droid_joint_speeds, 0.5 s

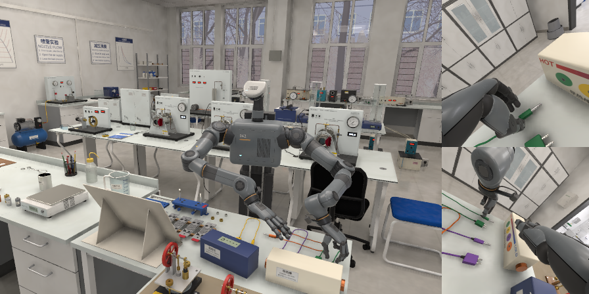R joints 64 31 -72 90 52 -40 26, 612 119 120, 10 14 -99, 58 80 17, 28, tips 58 103 74, 33 143 96, 6 153 101, -22 144 97. L joints 29 59 -31 88 -152 85 -85, 592 381 39, 10 -5 -99, -37 -93 1, 24, tips 17 -26 124, 25 -67 125, 6 -67 125, -13 -40 67. Torso joints 683. Base. Camera 1740 154 780, -94 -20 -26, -21 98 2

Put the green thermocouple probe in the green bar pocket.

[0.01, -0.02, -0.01, -0.03, 0.02, 0.01, -0.02, 0.71, 0.000, 0.000, 0.000, 0.000, 0.000, 0.000, 0.000, 0.000, 0.000, 0.000, 0.000, 0.000, 0.20, -0.08, -0.28, -0.30, 0.04, -0.09, -0.01, 0.75, 0.000, 0.000, 0.000, 0.000, 0.000, 0.000, 0.000, 0.000, 0.000, 0.000, 0.000, 0.000, 0.001, 0.000, 0.000, 0.000]
